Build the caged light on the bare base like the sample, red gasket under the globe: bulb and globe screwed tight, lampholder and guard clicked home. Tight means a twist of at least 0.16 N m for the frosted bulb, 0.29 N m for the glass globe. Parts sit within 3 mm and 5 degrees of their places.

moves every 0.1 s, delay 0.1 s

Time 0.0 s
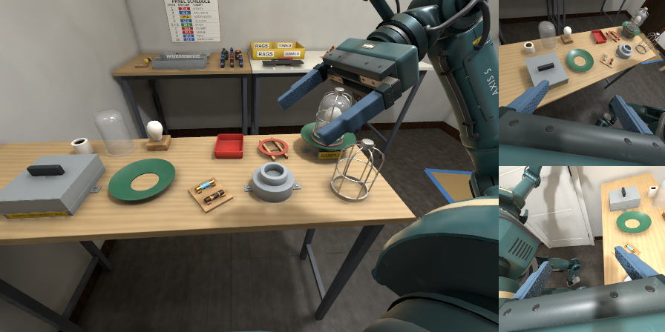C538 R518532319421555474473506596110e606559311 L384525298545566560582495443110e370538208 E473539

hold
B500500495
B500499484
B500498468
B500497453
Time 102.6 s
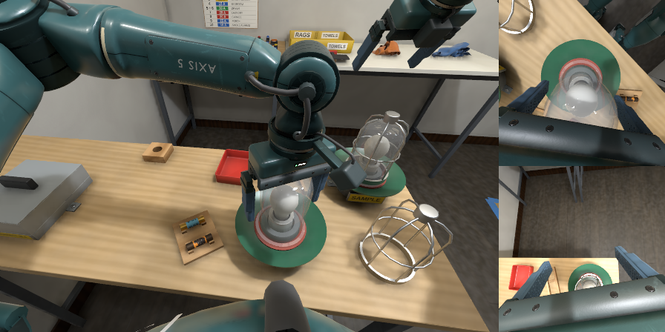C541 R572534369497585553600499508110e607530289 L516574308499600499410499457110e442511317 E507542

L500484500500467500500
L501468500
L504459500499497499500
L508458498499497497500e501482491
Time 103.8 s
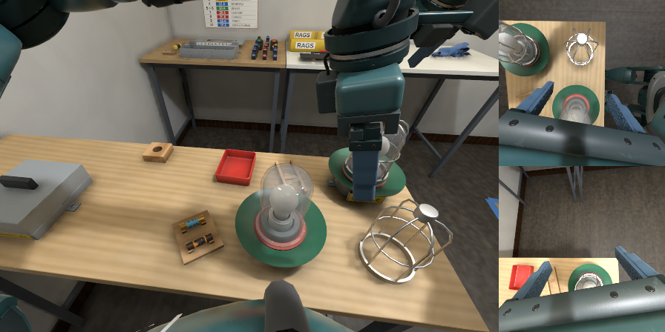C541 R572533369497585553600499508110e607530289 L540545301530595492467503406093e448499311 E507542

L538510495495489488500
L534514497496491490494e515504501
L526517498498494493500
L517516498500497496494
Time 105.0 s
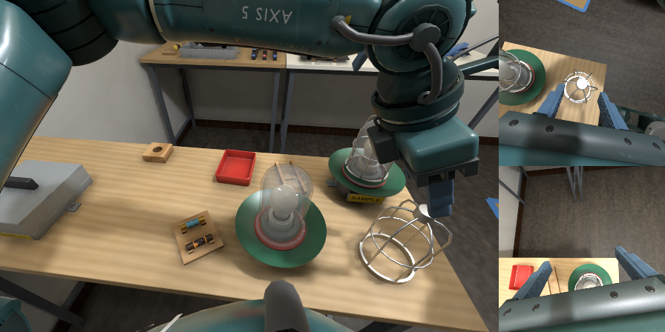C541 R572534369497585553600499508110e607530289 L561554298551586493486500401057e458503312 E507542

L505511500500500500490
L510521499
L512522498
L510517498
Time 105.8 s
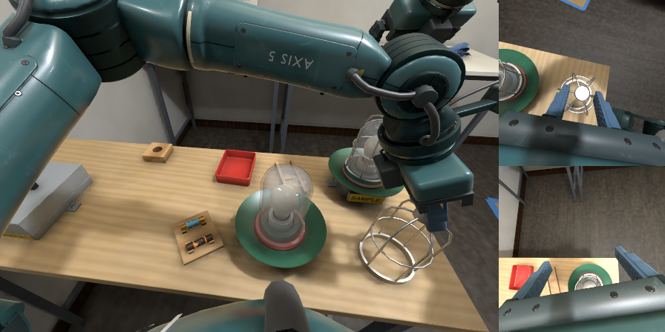C541 R572534369497585553600499508110e607530289 L566564297550586493486500401038e464507312 E507542

hold
hold
L500489500500499500490
L500475500500499500490
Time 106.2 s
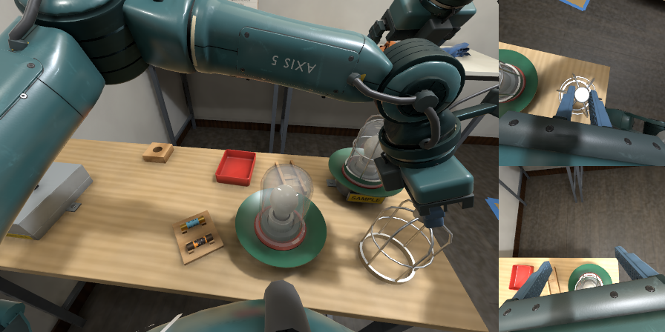C541 R572534369497585553600499508110e607530289 L567565297551586493486500401025e465508313 E507542

L498466501500498500500
L494465502500496500500
L489460504500492500500
L484454504500489500500
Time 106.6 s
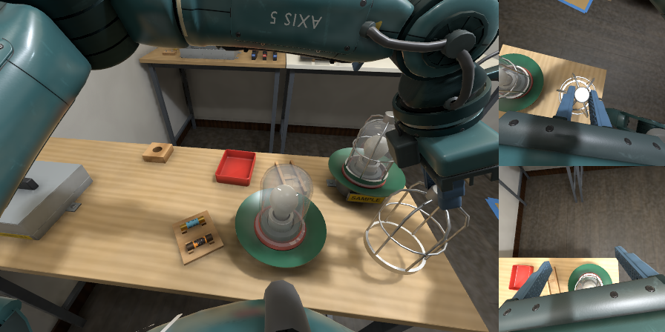C541 R572534369497585553600499508110e607530289 L566553298551586494489500401025e463502310 E507542

L480451505500487500500
L478452505500486500500
L476453506500486499500
L473454507500487499500e476476482
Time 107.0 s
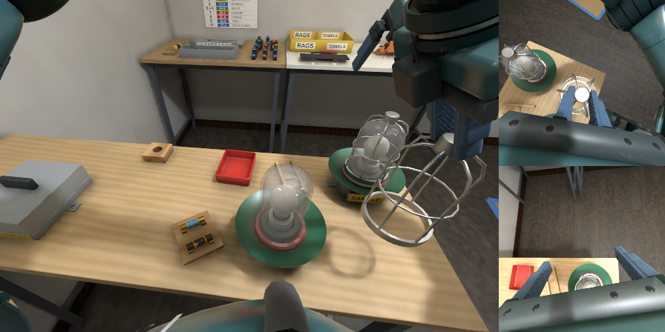C541 R572534369497585553600499508110e607530289 L558533300551586504508500400025e455491305 E507542

L468457508500487500500
L464462508500486500500
L459470509500486500500
L454479510500486500500
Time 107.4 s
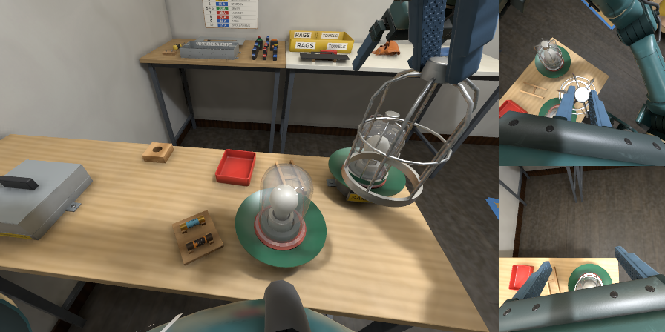C541 R572534369497585553600499508110e607530289 L544514303549586514528500404025e443482298 E507542

L450492511500487500500
L451504510500487500500
L461516508500490501500
L475523505500493501500
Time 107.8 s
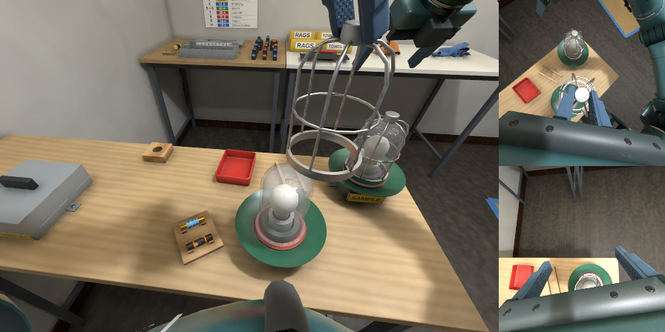C541 R572534369497585553600499508110e607530289 L524510308546586524547500412025e425482294 E507542

L488525503e486505499
L496521501
L499512500
L500504500500500500500
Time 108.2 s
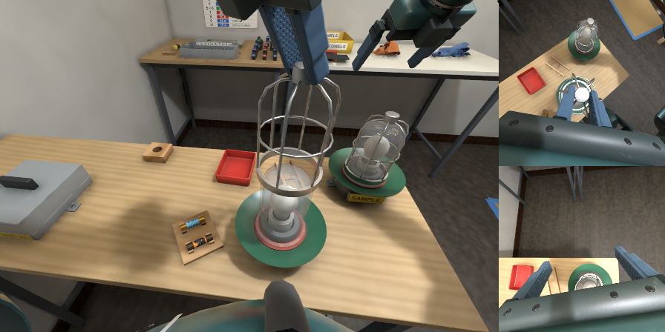C541 R572534369497585553600499508110e607530289 L517519309544586527552500415025e418485293 E507542

hold
hold
hold
L501506499
L501513499501500500500
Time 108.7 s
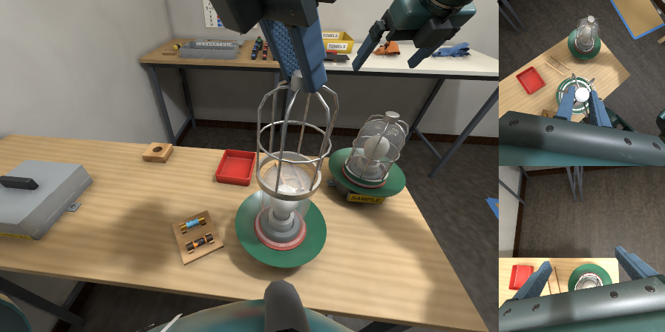C541 R572534369497585553600499508110e607530289 L517521309544586527553500415025e418485293 E507542

L501515500
L500511500
L500506500
hold
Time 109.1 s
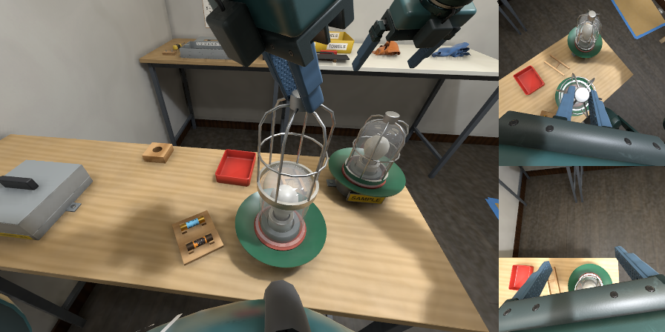C541 R572534369497585553600499508110e607530289 L517526309544586528552501415025e418486294 E507542

hold
hold
L499509499
L499519499
L499525500
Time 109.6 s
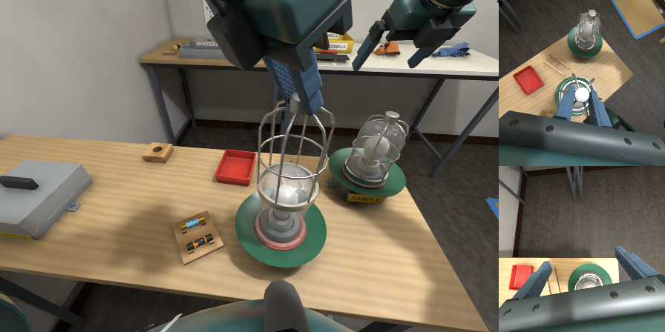C541 R572534369497585553600499508110e607530289 L517528309544586528553501415025e417486295 E507542

L499526500
L500523500499500500500
L500519500
L500515500e501501501
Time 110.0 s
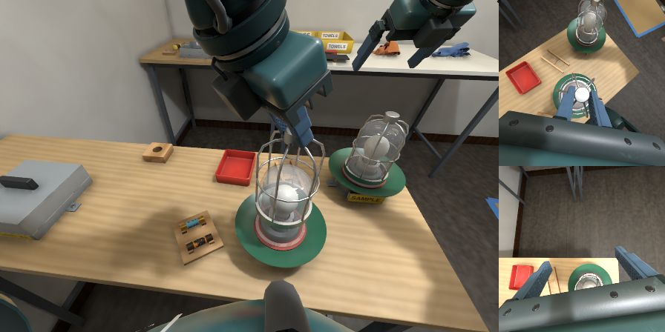C541 R572534369497585553600499508110e607530289 L517539309544586527553500415025e417490298 E507542

L500512499
L499507499
hold
hold
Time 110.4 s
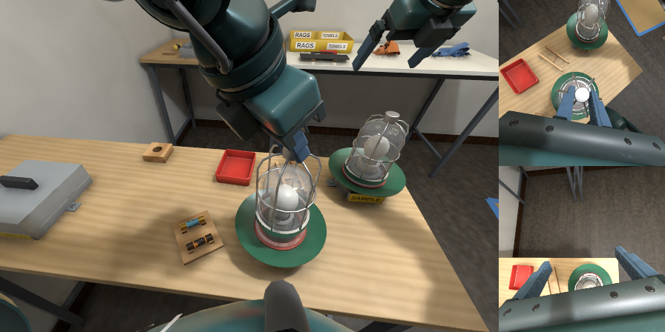C541 R572534369497585553600499508110e607530289 L516544309544586527552500415025e417489298 E507542

hold
L500509500
L500519500
L500521500
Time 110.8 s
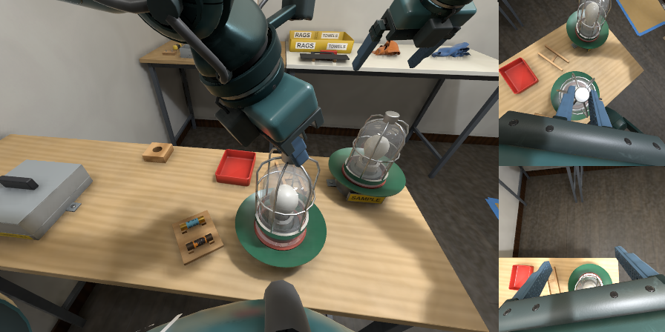C541 R572534369497585553600499508110e607530289 L516547309544586527553500415025e417490298 E507542

L500516500
L500514500
L499515499
L499521500
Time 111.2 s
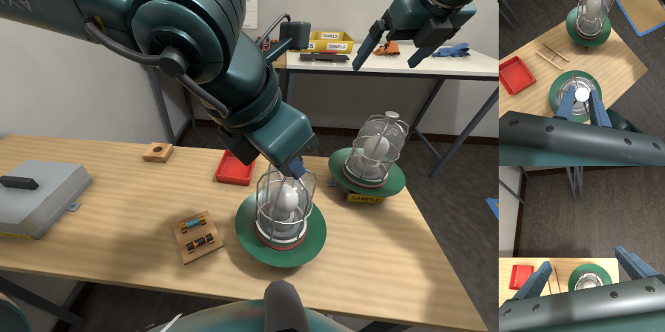C541 R572533369497585553600499508110e607530289 L517551309545585528552501415025e418492300 E507542

L498525500
L499525500
Le509501504
hold
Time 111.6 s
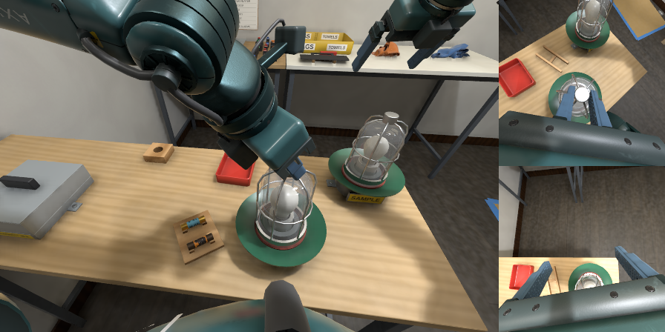C541 R572534369497585553600499508110e607530289 L517552310547583530552501415025e417492301 E507542

hold
L499511500498500503500
L500499500500500501500
L501497500500500500500
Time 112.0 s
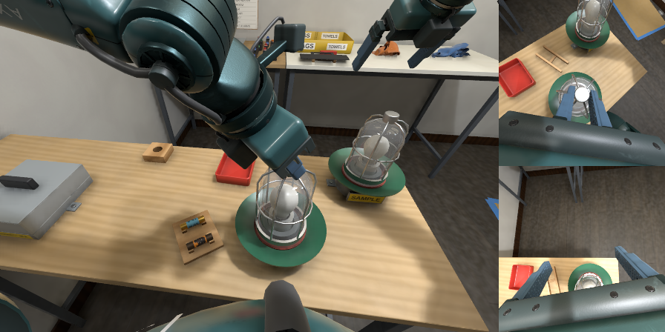C541 R572534369497585552600499507110e607530289 L516551309547583530552501415025e417491299 E507542

L501496500
hold
hold
L501498500
L501499500501500499530
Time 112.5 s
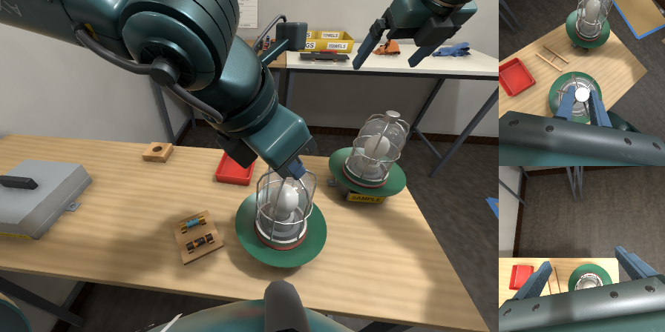C541 R572533369497585553600499508110e607530289 L517551309547583529552501415025e417491299 E507542

hold
L500501500
hold
hold
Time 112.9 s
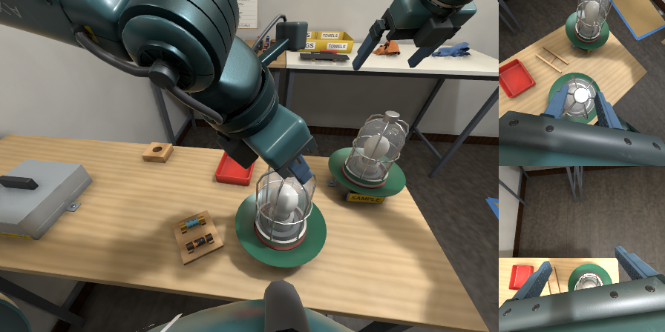C541 R572533369497585553600499508110e607530289 L517551309547583530552501415051e417491299 E507542

hold
L499499499
L493489496
L487479493
L483472492499498501500
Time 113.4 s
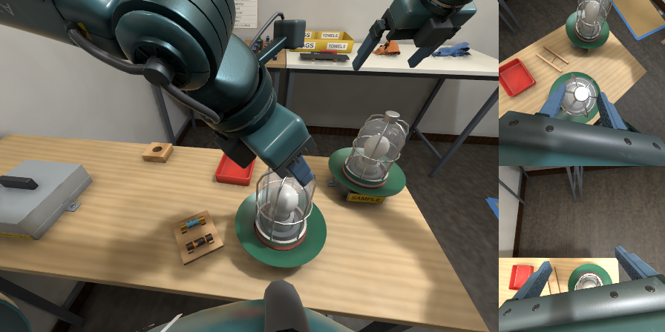C541 R572534369497585553600499508110e607530289 L516550308547583530552501415055e415491298 E507542

L480469494498497502500
L476465499497494504500
L473463502496492505500e487493483
L474464502495492506500e491492484
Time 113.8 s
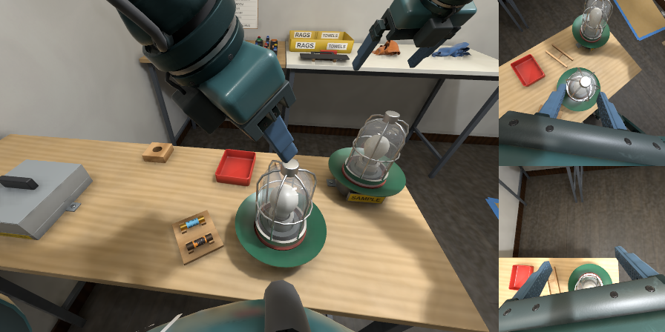C541 R572533369497585553600499508110e607530289 L507536306543585530557501418055e408490292 E507542

L477468502495493505500e494493487
L482476503497494504500e497495491
L487483502498495503500
L494492501
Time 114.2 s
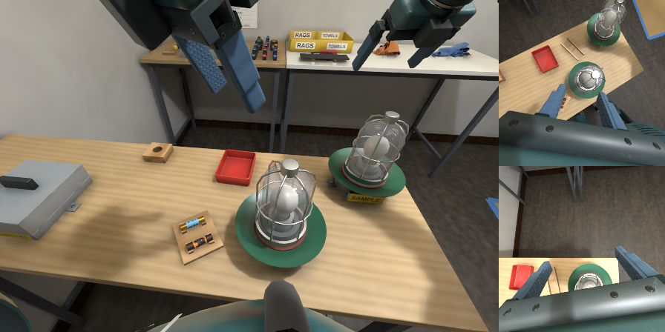C541 R572534369497585553600499508110e607530289 L497523307534589529565500424055e404487286 E507542

hold
hold
L500500500
L500500500
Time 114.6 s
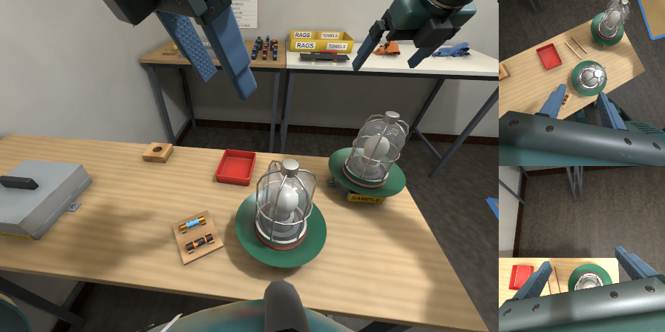C541 R572534369497585553600499508110e607530289 L496520308532590529567500426055e404487285 E507542

hold
hold
hold
hold
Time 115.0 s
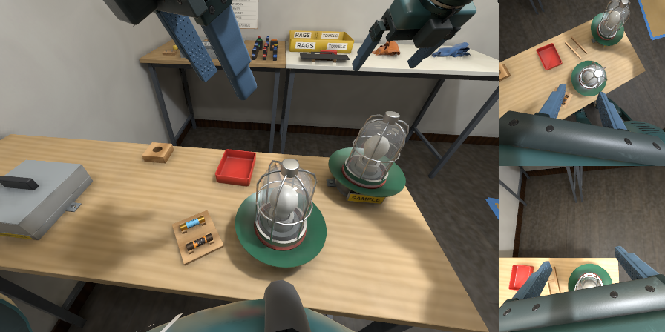C541 R572534369497585553600499508110e607530289 L496520308532590529567500426055e404487285 E507542

hold
hold
hold
hold
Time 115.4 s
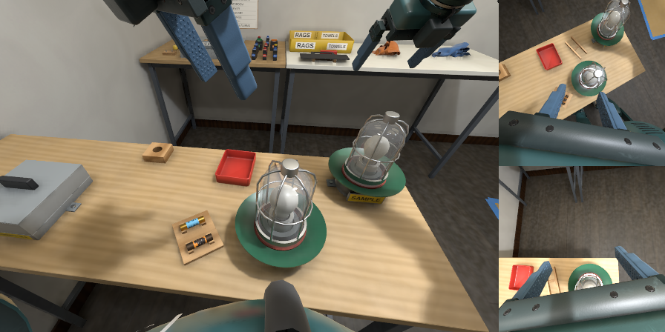C541 R572534369497585553600499508110e607530289 L496520308532590529567500426055e404487285 E507542

done
